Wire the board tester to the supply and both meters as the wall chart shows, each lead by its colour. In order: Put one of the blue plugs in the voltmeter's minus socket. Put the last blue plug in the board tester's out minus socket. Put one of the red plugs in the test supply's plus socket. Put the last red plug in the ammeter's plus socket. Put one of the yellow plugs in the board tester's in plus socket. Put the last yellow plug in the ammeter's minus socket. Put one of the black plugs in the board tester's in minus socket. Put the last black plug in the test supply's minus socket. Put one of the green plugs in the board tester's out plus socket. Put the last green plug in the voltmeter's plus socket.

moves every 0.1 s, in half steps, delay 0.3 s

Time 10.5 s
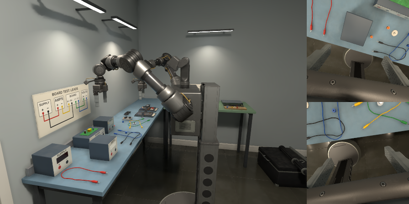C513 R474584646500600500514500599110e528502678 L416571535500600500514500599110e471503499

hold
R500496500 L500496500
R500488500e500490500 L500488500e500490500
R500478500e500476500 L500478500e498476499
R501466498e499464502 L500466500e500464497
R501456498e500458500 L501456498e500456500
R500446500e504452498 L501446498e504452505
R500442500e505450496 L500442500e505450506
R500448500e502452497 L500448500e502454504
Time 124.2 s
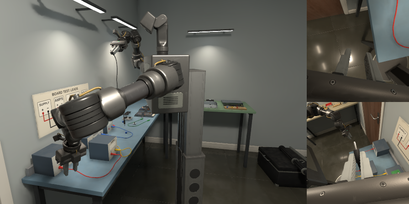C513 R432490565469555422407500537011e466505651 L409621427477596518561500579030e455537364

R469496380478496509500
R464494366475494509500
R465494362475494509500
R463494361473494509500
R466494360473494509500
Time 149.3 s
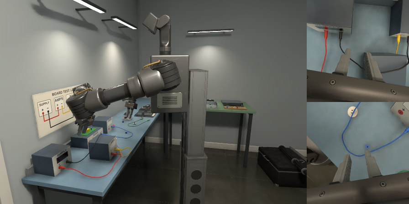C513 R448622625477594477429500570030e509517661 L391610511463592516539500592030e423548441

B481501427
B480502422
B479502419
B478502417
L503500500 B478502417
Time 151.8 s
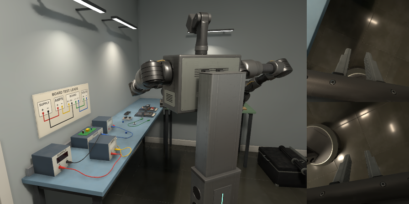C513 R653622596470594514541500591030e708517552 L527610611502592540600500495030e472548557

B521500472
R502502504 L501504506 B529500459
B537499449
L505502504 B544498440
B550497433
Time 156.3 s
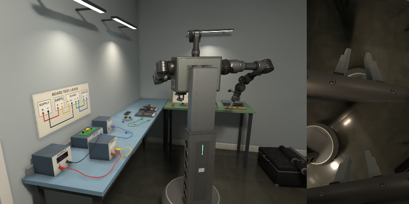C513 R694622707473594519558501582030e739518653 L573610747510592539597500475030e508548704

L503500500 B509499551
B508499542
R502500497 B506499532
L501498498 B505499522
B503499512
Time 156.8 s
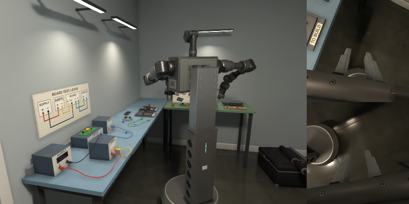C513 R668621734470594512538500592030e724518691 L541610746501592540600500497030e488548690

R504500498 L503498500
hold
L503498500
hold
hold
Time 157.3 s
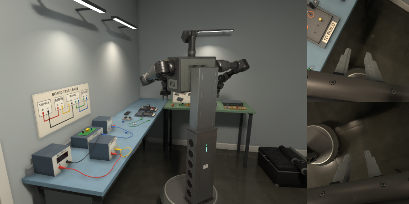C513 R658622742469594510532500595030e717517703 L531610745498592540600500504030e482548685

hold
hold
hold
L477514490500510500500e467494487 B500500500
L450532479497522500500e431482475
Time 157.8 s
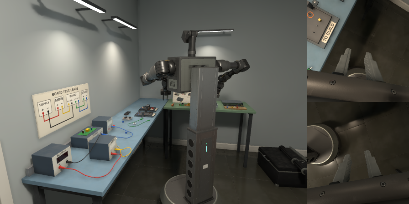C513 R659622742469594510532500595030e718517702 L532610745498592540600500504030e482548685

L420548469494532501500e403486455
L403558463493540500500e396504438
L393564458493544500500e401528421
L393568455494548501500
L392568457494548501500
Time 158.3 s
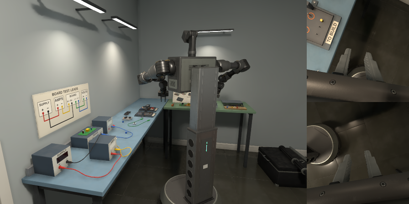C513 R659622742469594510532501595030e718517702 L524616742502592539600501492030e472546681

L392568457493546502500
L398562459495544504500
L408556462498540503500
L423546469498534503500
L435540473498528503500
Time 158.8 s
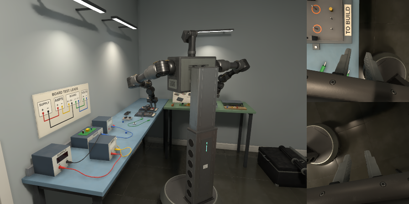C513 R659622741469594510532500595030e718517702 L495634730516595528587500451030e449552660

L449530481498522503500
L464522485499516502500
L481510493
L492504497
hold
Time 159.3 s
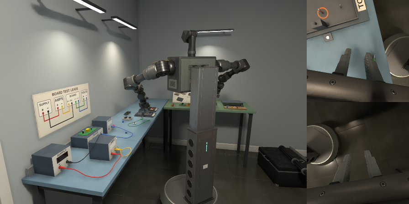C513 R659622741469594510532500595030e718517702 L478644723521595522572500431030e446553655

hold
hold
L485512496499496502500
L468524493497490500497
L457536490497486500500
L457540490500486500500
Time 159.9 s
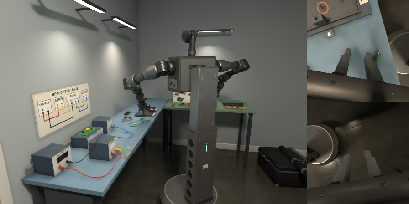C513 R659622741469594510532500595030e718517703 L475646723520596521571500430030e445553654

L471542492500490500500
L481538498
L494530501500498500500
L498522503
L502512501
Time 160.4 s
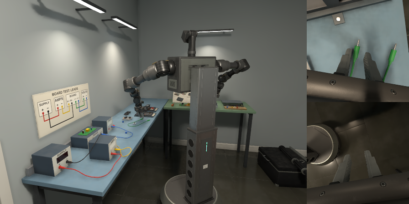C513 R659621741469594510532500595030e718517703 L467654721519596522577499436027e446557652

hold
hold
hold
L500498500500500500473
hold
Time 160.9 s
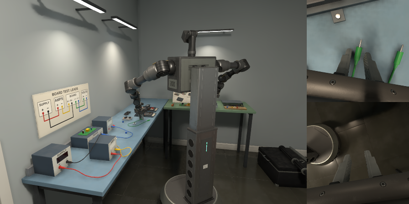C513 R659622741469594510532500595030e718517703 L467658721519596522577499437027e448559653

hold
L500500500
hold
hold
hold
hold
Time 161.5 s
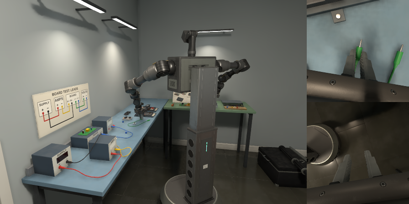C513 R659622741469594510532500595030e718517703 L467658721519596522577499437011e448559653

L500472500e486478499
L497440498500498500500
L479410489503492500500
L457406474503484500500
L430430453505470496500
L413456433506458495500
L417468411506452495500e443480375
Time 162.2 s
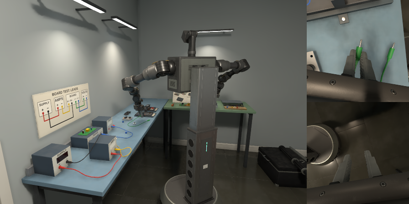C513 R659622742469594510532501595030e718517702 L463643719517595524581501441011e440551647

L434460396508448496500e448474364
L458450387507450498500e457464363
L472444382506450499500
L479440383506452499500
L478442384506452499500
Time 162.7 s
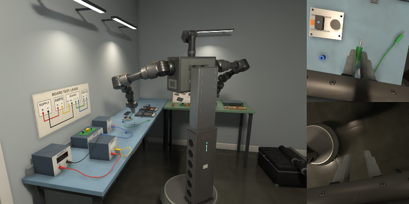C513 R658621742469594510532500595030e718517702 L446634700509593534596500473011e428546624

L476444383504452498500
L476446380504450498500
L473454378503448500500
L469466373500444500500
L465484369494442498500
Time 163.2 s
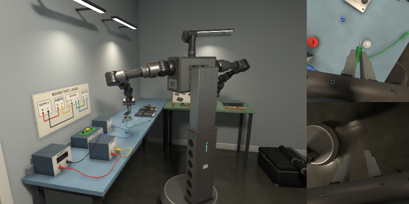C513 R659622741469594510532500595030e718517702 L441619671494592539599500515011e423535592

L463498368492438497500
L460508368492438494500
L459514367492436494500
L460518368492438491500
L459524370493440492500e531464443
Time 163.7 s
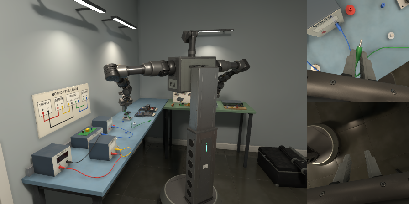C513 R659622741469594510532500595030e718517702 L433613639477593530579500561011e428522567

L454538376495448494500e528472454
L450554391496458495500
L446574403498468496500
L443586420500476497500
L442590440500484500500
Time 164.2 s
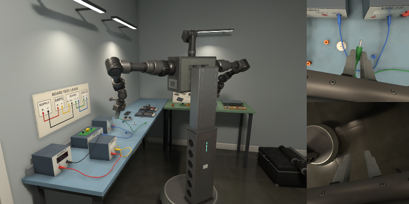C513 R659622741469594510532500595030e718517703 L422620607472595512540500591011e436512552

L447584461500490500500
L453574482500494500500
L462562496
L471550505499498502500
L478536506
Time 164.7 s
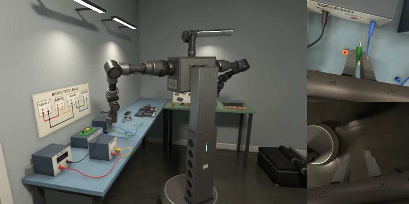C513 R659621741469594510532500595030e718517702 L407643591473596507524500597011e432519558

L488518506
L496506502
hold
hold
L495498496
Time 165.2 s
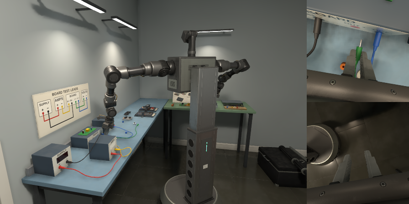C513 R659621741469594510532500595030e718517702 L403651592472596506523501597011e430525564

L490500490503500500500
L484502485
L482502484
L482500491
L481500495
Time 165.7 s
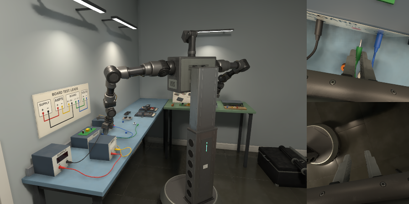C513 R659622741469594510532500595030e718517702 L402651590472596507523500597011e430525563

L482500501
L483500502
L486500502
L488500503
hold
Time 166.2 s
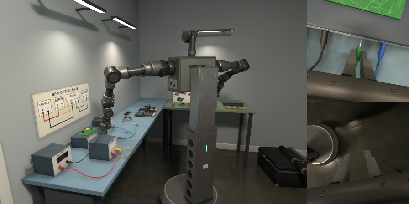C513 R659622741469594510532500595030e718517702 L397651589472596507523499597011e430526564

hold
L496500502500498503500
hold
hold
hold
L492500504
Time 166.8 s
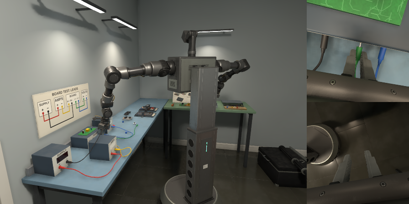C513 R659622741469594510532500595030e718517702 L395651589472596507523500597011e430526564

L485498506
L480498507
L477498507
L475498509
L473498509502500504500
L470498510
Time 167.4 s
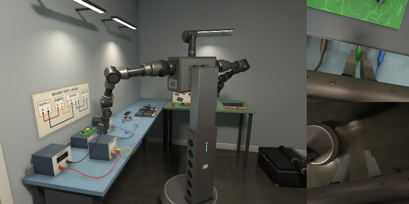C513 R659622741469594510532500595030e718517702 L394651589473596506522500597011e429527565

L468498508
hold
hold
L485498503
L492498501
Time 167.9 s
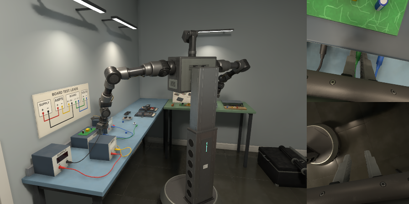C513 R659622741468594510532500595030e718517702 L392651589474596506523500597011e429527566

L497498500
L500498500502500504519
hold
hold
hold
hold
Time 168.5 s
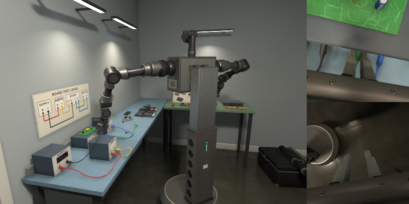C513 R659621741469594510532500595030e718517702 L392651589472596507523499597011e429527565

hold
hold
hold
L504496498
L516476495500506500500
L532454492500516500500
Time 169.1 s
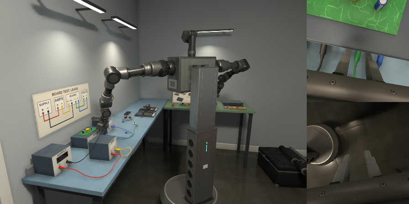C513 R659621741469594510532500595030e718517702 L392651589472596507523499597030e429527565

L547448488500536500500
L560456494500554500500
L571472517500566500500
L576486546500566500500
L577498580500560500500
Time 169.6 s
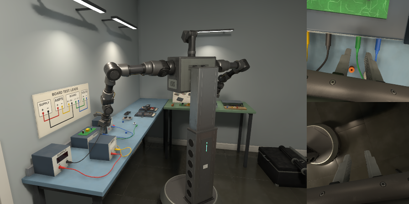C513 R659622741469594510532500595030e718517702 L401642588474596513544500590030e433517557

L576504601500552500500
L573508615502546501500
L574508617502544501500
L573508615500542500500
L573508615500542500500
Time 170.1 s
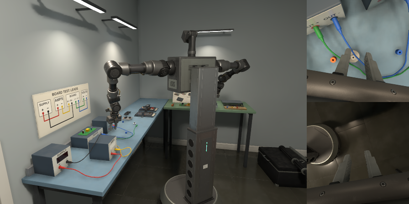C513 R659622741469594510532500595030e718517702 L418640604482596523579500561030e433517557

L573508615503542500500
L572508613503542500500e481550574
L570508612501542498500
L568506611500542500500
L567508603500538500500
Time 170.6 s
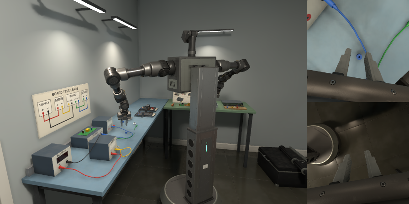C513 R659622741469594510532500595030e718517702 L436642633491595530596500529030e428529569

L560506592502534501500
L551504578502528501500
L542504563501524498500
L532504550501518498500
L523502536500514500500
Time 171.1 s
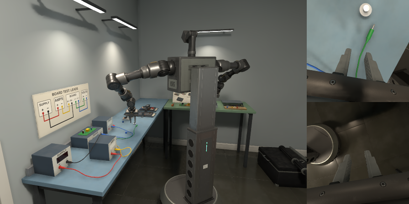C513 R659622742469594510532500595030e718517702 L452644658501595532600500496030e425540590

L514502518500508500500
hold
L500500500
hold
hold
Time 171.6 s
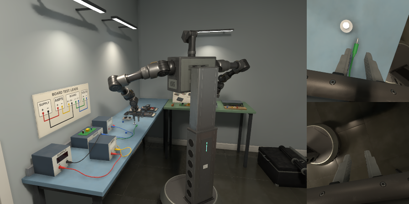C513 R659622742469594510532500595030e718517702 L459645668505595531599500483030e425545601

L497516500497502500500
L494532501497504500497e504510518
L494544501497506500500
L495544504497506500500
L498540503
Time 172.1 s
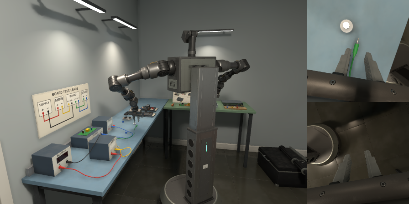C513 R659622741469594510532500595030e718517702 L458647668506595531599500483030e425546602

L500532503499502502500
L500524503
L500516503
L500510500
hold
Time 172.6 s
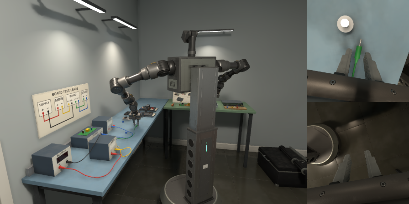C513 R659622741469594510532500595030e718517702 L457656669506596529598500479027e427550606

L500500500
hold
L500498500500500500473
hold
L500500500
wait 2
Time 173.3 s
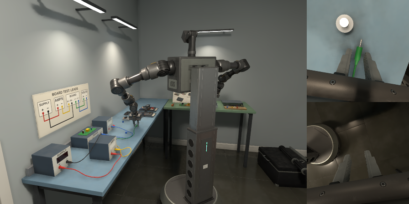C513 R659622741469594510532500595030e718517702 L458658669506596529598500479027e428552607

hold
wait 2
L500470500
L499438494500498500500
L500412474501488498500
L499410446503476500500
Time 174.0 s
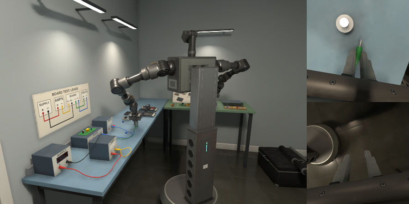C513 R659622741469594510532500595030e718517702 L458658669506596529598500479011e428552607

L493438411506458499500
L484472389508442499500
L470496386506432499500
L454500399504428501500
L444500416503426502500
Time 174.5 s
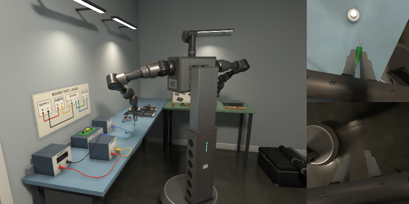C513 R659622742469594510532500595030e718517702 L457640657500595532600500500011e425541593

L439498425502426501500
L436496436500426500500
L434498444500426500500
L433500459498426499500
L434502477498428496500
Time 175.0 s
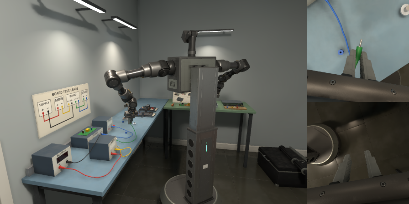C513 R659622742469594510532500595030e718517702 L443639633478594527577500564011e427532572

L430510499495432494500e488510541
L431522517496440492500e486518557
L438536525496458495500e490528555
L449544521498474496500e495530542
L462542513498488499500e498526532
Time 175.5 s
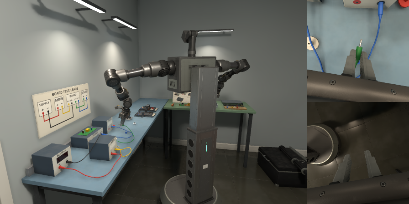C513 R659621741469594510532500595030e718517702 L428641627470595511533499594011e427532574

L473534512e499518524
L487520507
hold
hold
hold
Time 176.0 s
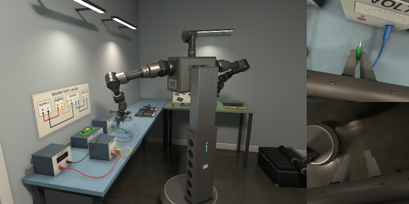C513 R659621741469594510532500595030e718517702 L417650632471596505517500599011e425538585

hold
L492500497
L485500496
L481500495
L478502496
L478502496
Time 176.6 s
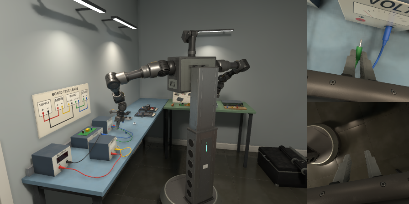C513 R659622741469594510532500595030e718517702 L416651632471596505517500599011e425538585

L477502497501498498500
L478500499
L477500500
L480500503
L483500502
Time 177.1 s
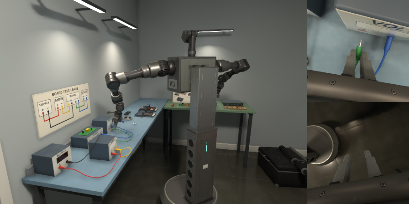C513 R659622741469594510532500595030e718517702 L411651631471596505517500599011e425538584

L489500501
L489500501
hold
hold
hold
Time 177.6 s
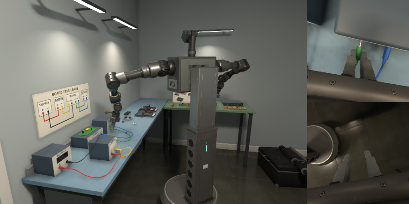C513 R659622741469594510532500595030e718517702 L407651631472596505516499599011e425538585

L492500501500500503500
L486498502
L480498503
L478498503
L476500504
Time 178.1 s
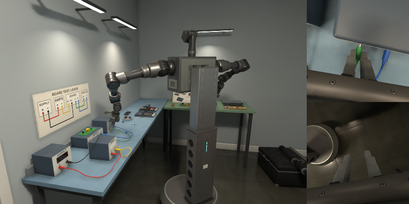C513 R659622741469594510532500595030e718517702 L406651631472596505517500599011e425538585

L474498505
L472498506
L473498509
L473498512
L473496512
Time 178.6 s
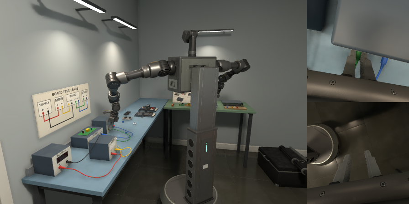C513 R659622741468594510532500595030e718517702 L404651631473596504517500599011e425538585

hold
hold
L472496514
L469496514
L468498516
L468498516
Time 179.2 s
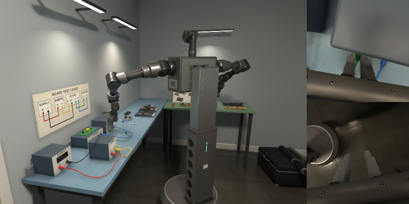C513 R659622741468594510532500595030e718517702 L403651631475597504518501598011e425538586

hold
hold
L465498516
L464498518
L465498516
hold
